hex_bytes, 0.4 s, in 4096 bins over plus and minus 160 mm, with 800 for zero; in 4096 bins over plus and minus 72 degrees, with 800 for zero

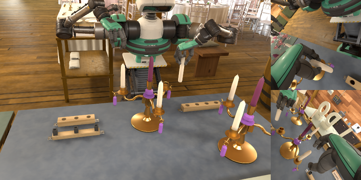R -72 327 1018, 12 99 -12, 70 -17 -70, 50, tips 15 14 125, 24 79 126, 6 79 125, -10 40 66, -21 39 59. L 259 409 1048, -3 100 3, 94 4 -35, 11, tips 15 -31 124, 25 -58 126, 6 -57 125, -10 -43 56, -22 -42 51. Base. Camera 716, 2 49 87, 100 -4 0

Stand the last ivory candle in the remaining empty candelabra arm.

8008008008008008007A18008008008008008008008008008008008008008008006245306F980F8078EAFF6800800800800800800800800800800800800800800800800800800
